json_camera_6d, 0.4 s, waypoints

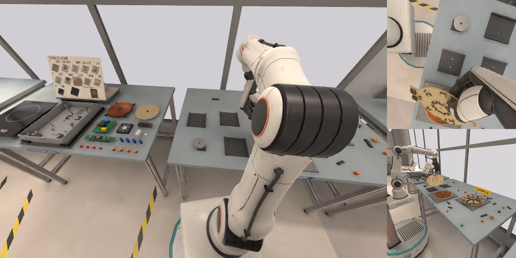R 343 -61 603, 77 64 8, -44 43 79, 0, tips 23 72 171, 30 92 177, 6 92 176, -18 90 171, -39 96 155. Base. Head -8 47. Camera 631, 0 -68 -73
{"arm": {"position": [0.343, -0.061, 0.603], "rotation": [-0.468, 0.642, -0.607, -0.441, 0.426, 0.790], "gripper": 0.000, "thumb": [0.023, 0.072, 0.171], "index": [0.030, 0.092, 0.177], "middle": [0.006, 0.092, 0.176], "ring": [-0.018, 0.090, 0.171], "little": [-0.039, 0.096, 0.155]}, "base": [0.000, 0.000, 0.000], "head": [-0.140, 0.819]}

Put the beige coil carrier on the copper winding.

{"arm": {"position": [0.429, -0.053, 0.603], "rotation": [-0.477, 0.641, -0.602, -0.426, 0.431, 0.796], "gripper": 0.000, "thumb": [0.025, 0.089, 0.162], "index": [0.029, 0.078, 0.173], "middle": [0.006, 0.088, 0.175], "ring": [-0.018, 0.089, 0.171], "little": [-0.039, 0.095, 0.155]}, "base": [0.000, 0.000, 0.000], "head": [-0.138, 0.820]}
